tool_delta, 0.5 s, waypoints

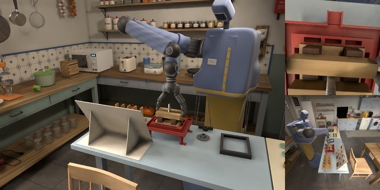R 163 519 1211, 1 100 1, 91 -1 -41, 149, tips 0 -86 178, 15 85 179, -15 85 179. Base. Camera 1520, -1 33 94, 100 3 0

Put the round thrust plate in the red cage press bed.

R500500501500500500503t500495499i500505499m500505499 B500500500
